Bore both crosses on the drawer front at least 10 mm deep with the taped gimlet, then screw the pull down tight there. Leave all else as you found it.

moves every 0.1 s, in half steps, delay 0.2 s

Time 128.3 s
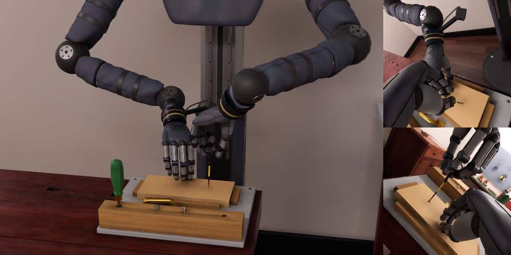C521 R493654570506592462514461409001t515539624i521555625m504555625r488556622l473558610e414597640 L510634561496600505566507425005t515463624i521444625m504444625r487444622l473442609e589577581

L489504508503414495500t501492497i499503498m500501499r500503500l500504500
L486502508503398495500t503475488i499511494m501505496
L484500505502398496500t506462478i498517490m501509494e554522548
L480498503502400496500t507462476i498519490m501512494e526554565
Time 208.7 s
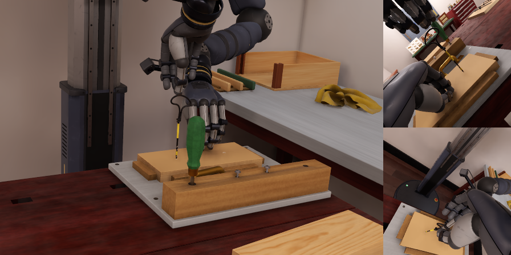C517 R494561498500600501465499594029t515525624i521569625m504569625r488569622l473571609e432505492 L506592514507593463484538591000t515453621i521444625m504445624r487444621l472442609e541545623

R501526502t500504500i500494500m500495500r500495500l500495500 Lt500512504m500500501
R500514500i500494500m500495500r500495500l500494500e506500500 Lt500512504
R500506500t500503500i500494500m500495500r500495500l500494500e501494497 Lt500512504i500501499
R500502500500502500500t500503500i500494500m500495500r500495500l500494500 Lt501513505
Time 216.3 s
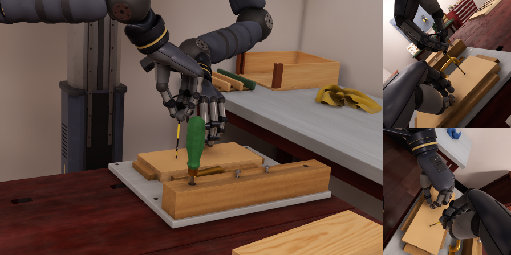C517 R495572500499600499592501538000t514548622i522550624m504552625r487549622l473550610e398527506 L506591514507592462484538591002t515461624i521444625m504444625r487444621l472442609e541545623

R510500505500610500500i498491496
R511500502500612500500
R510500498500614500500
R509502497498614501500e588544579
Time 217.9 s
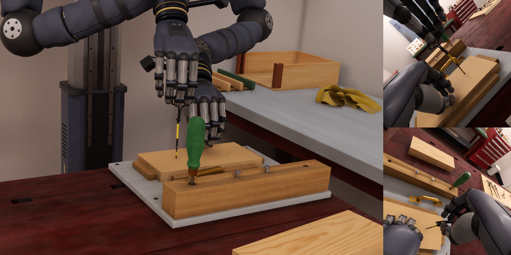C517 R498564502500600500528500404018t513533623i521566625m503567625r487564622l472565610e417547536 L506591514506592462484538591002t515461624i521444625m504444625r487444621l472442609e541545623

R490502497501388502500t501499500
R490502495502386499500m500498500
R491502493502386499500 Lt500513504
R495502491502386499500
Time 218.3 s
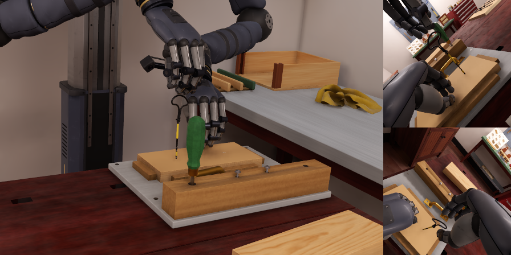C517 R497560502499600499581500441029t515525625i521569625m504570625r487570622l473571609e402541522 L506591514506592462484538591002t515461624i521444625m504444625r487444621l472442609e541545623

R497502491502386499500e506444434
R498502488504386499500e536456447
R500502487504384501500e562462454 Lt501515502
R502502489503384501500e584464461 Lt500516502
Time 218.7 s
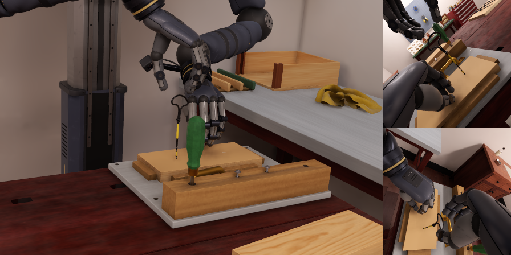C517 R495560501499600498598501522029t515525624i521569625m504569625r487570622l473571609e396528507 L506591514507592462484538591001t515460625i521444625m504444625r487444621l472442609e541545623

R505502490502384499500
R507502489500384500500 Lt501514502
R507500491501384502500 Lt501514502
R509500495501384502500e604428475
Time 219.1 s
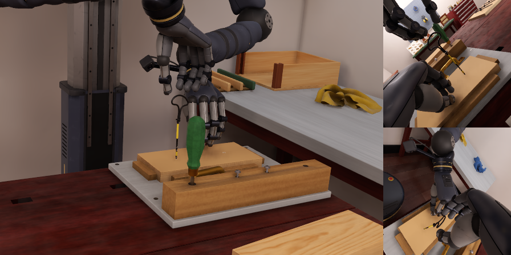C517 R495560499500600500547500588029t515525624i521569625m504569625r487570622l473571609e412520498 L506591514507592462484538591002t515461625i521444625m504444625r487444621l472442609e541545623

R509500497501386502500e595400470
R508500493498390501500e590394478 Lt500514502
R506500494500424500500e561428493
R501502496501468502500e528474501
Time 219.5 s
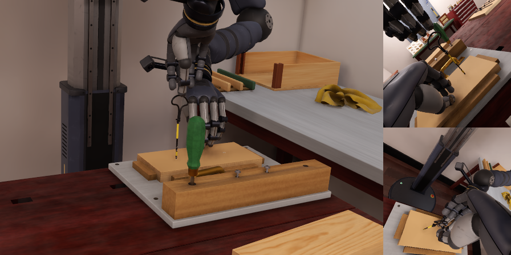C517 R497560498500600500464500593029t515525624i521569625m504569625r487570622l473571609e434505493 L506591514507592462484538591002t515461624i521444625m504444625r487444621l472442609e541545623

hold
R499502498
hold
R494512502497500499500
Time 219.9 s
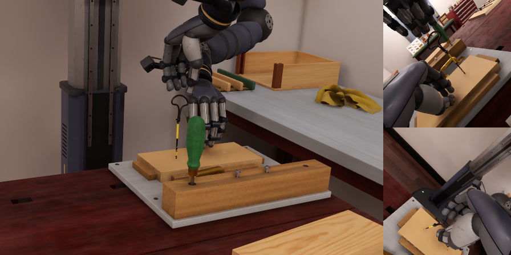C517 R497560498500600500434500575029t515525624i521569625m504569625r487570622l473571609e442496492 L506591514506592462484538591002t516461623i521444625m504444625r487444621l472442609e541545623

R482528504t500502500i500499500m500498500r500497500l500497500
R484538502t500509500i500491500m500496500r500494500l500495500
R491538499t500504500i500496500m500495500 Lt500513504
R499530498t500504500i500495500m500495500r500494500l500495500
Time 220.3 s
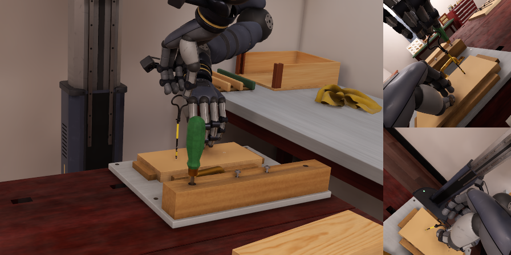C517 R496563498500600499434501575029t515525624i521569625m504568625r487569622l473571609e440497492 L506591514506592462484538591002t516461623i521444625m504444625r487444621l472442609e541545623

R501520497t500503500i500495500m500495500r500494500l500495500
R502510499500502500500i500496500m500495500r500494500
Rt500504500i500495500m500495500r500494500l500495500
R499500498499504498500t500504500i500495500m500495500r500494500l500495500
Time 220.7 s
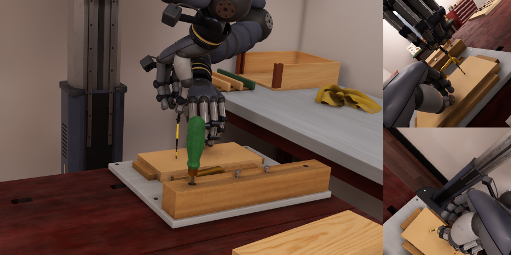C517 R494569498500600499434501575016t515531624i521562625m504562625r487562622l472564609e440500493 L506591514506592462484538591001t515461624i521444625m504444625r487444621l472442609e541545623

Rt500504500m500495500r500494500
R501502497500504500500t500504500i500495500m500495500r500495499l500495500 Lt500514502
R501502497500504500500t500504500i500495500m500495500r500499499l500495500
R501502497500504500500t499504500m500496500
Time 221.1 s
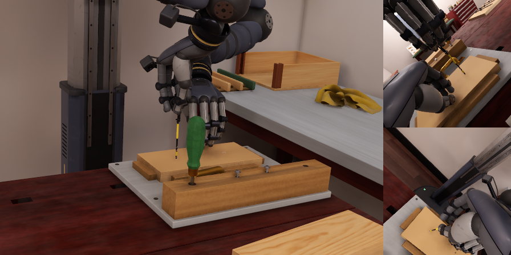C517 R494569498501600498436502577005t515536624i521556625m504556625r487555622l472558609e439501493 L506591514507592462484538591001t515461625i521444625m504444625r487444621l472442609e541545623

R501504497500506500500t499505500m500499500
R498506501503540501500t500504499i499497499m500498499r501499500l500495500e476506494
R495506504504584501500t502517493i498490496m500494497r501498499
R492504507502608499500t504531484i498483492m500491495r501495498
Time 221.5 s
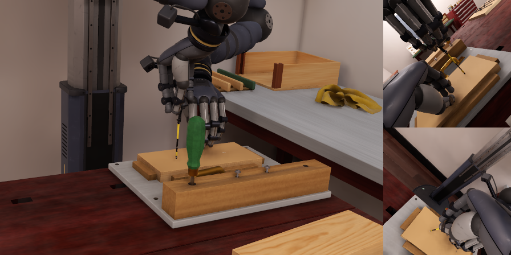C517 R494570498501600498439502579000t515539625i522552626m504553626r487554622l472554609e439501493 L506591514507592462484538591002t515461624i521444625m504444625r487444621l472442609e541545623

R493504509502612499500t507540475i498478488m501488493r501493497e393520486
R500502511502614499500e390512491
R505500513500614500500t508535478i498477488m501488494l502499500
R507498512499608498500l501500500
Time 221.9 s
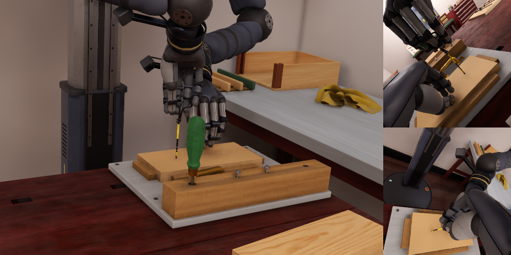C517 R493571500500600499505501600000t513545622i521550625m504551625r488553621l471549609e422505490 L506591514506592462484538591002t515461624i521444625m504444625r487444621l472442609e541545623

R508498510499600498500
R510498509499594498500
R513498508499590498500e448534527
R515498507499590498500e460578555
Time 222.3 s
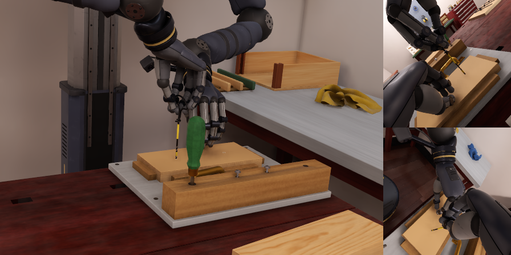C517 R494571503499600500575501566000t513547622i521549625m505551625r488553621l472549609e402507490 L506591514506592462484538591002t515461624i521444625m504444625r487444621l472442609e541545623

R516498503499594498500e477600577 Lt500513503
R516498498499598498500e498592575
R516500496498604501500l501498499
R516500492496610501500
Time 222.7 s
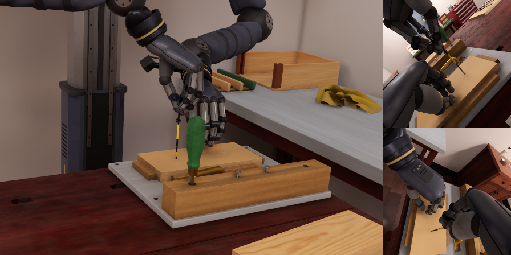C517 R497571504500600501600500504000t513547622i521549625m505551625r488552621l472549609e394520500 L506591514507592462484538591002t515461624i521444625m504444625r487444621l472442609e541545623

R517498488496614501500 Lt500513503
R514498486498614501500
R509498488498584501500t506527484i498483491m500493495r500499499l500502501
R504496494t503504497i500503499m499506499r500508501l498513502
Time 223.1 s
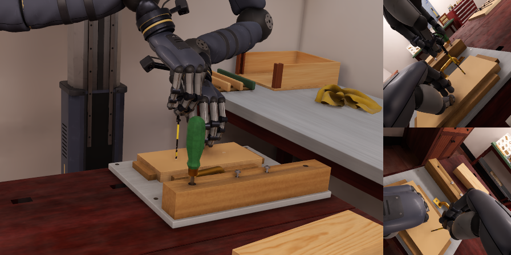C517 R500571503500600501573501432000t513547622i521549625m505551625r488552621l472548608e402536515 L506591514507592462484538591002t515461624i521444625m504444625r487444621l472442609e541545623

R501494497496500501500t502479503i501520501m499523502r499520501l499526501
R501488497498488501500t502472503i500521501m500519501r499517501l500522500
R498480501500478500500i499520500m500515500r500510500
R497470503501464502500m500507499r500507499l502508499e477478466
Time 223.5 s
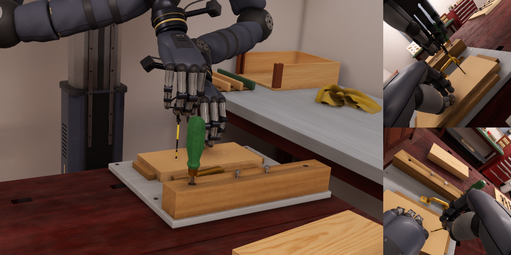C517 R501570502500600500545500411000t514544622i522555625m504558625r488560622l470560610e410541522 L506591514506592462484538591001t516461624i521444625m504444625r487444621l472442609e541545623

R497460503501456502500e472470457
R497454503500454500500t500502500i500499500m500499500r500501500l501499500
R493464505500434500500t500506500i500496500m500495500r500495500l500495500
R489486506501404502500r500495500
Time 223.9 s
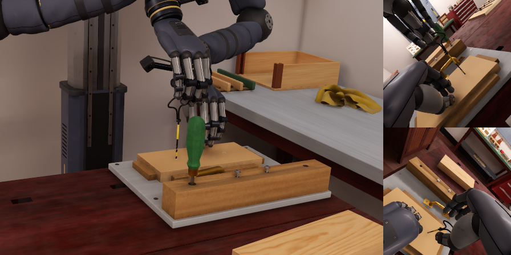C517 R500564503500600500565500424041t515519625i521575625m504574625r487574621l472577609e406537516 L506591514506592462484538591001t515461624i521444625m504444625r487444621l472442609e541545623

R484498504502392499500t500502500i501500500m501500500
R485500499502392499500t501512497i500495499m500498499
R486500497502396499500t500502499i500499500m500499500
R487502494502400499500t501510497i500495499m500496499
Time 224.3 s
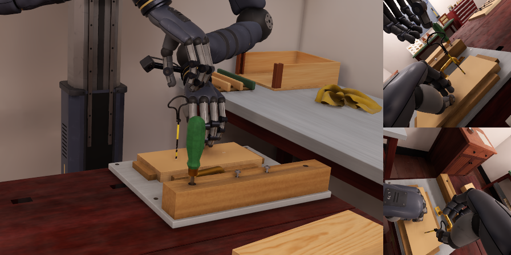C517 R498559504499600499597501478032t515524625i521571625m504570625r487570621l472572609e396526505 L506591514506592462484538591001t515461624i521444625m504444625r487444621l472442609e541545623

R488502491502400499500t499495502i500500501m500499501
R490502489503396501500t499495501
R491502486503390501500
R493502486500384500500t500497500
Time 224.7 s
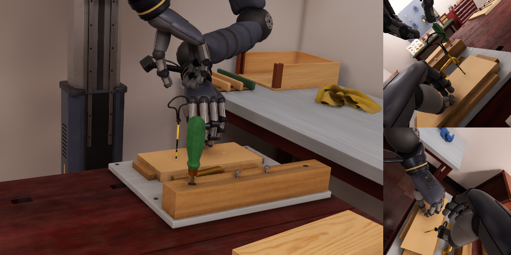C517 R495559503500600499586501551021t516531623i521568625m504568625r487570621l472572609e397516496 L506591514507592462484538591001t515461624i521444625m504444625r487444621l472442609e541545623

R496500484500384500500e601464480
R500500487501420502500e574466486
R500500494501468502500
R497504499501494502500
